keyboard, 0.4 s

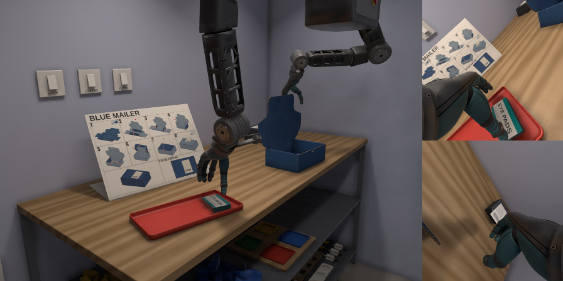R 416 190 1594, 48 87 9, -75 34 57, 42, tips 15 18 124, 21 75 126, 4 75 125, -12 76 122. L 5 345 911, -7 100 1, 42 3 -90, 95, tips 15 8 124, 21 -102 125, 4 -102 125, -13 -102 122. Base. Camera 1194, -1 23 97, 100 2 0

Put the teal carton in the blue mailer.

L> d8 f36 s3 x1
